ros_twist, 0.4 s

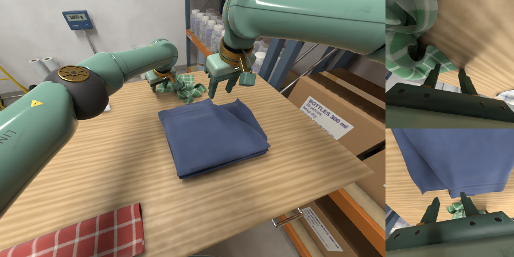R 593 -83 932, 25 7 -97, -41 91 -4, 51. L 785 153 816, 40 29 -87, -59 81 -1, 44. Base. Head 0 50. Camera 224 0 1193, 64 0 -76, 0 -100 0

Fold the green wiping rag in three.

right_twist: {linear: {x: 0.001, y: 0.000, z: 0.001}, angular: {x: 0.00, y: 0.00, z: 0.00}}
right_gripper: {position: 0.051}
left_twist: {linear: {x: 0.000, y: -0.001, z: 0.000}, angular: {x: -0.01, y: 0.00, z: 0.00}}
left_gripper: {position: 0.031}
cmd_vel: {linear: {x: 0.000, y: 0.000}, angular: {z: 0.000}}
head: {pan: 0.00, tilt: 0.00}
